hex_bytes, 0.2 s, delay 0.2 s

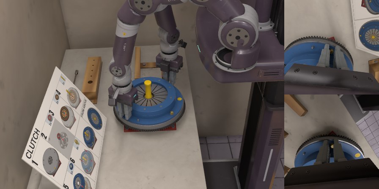R 58 935 1172, 1 100 0, 86 -1 -50, 16. L -115 935 989, -1 100 0, -87 0 50, 16. Base. Camera 1023, -4 65 76, 100 6 0

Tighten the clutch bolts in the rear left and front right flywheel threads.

7FE8047FE7F87FD83DFFF8028027FD802806840FFF800800800
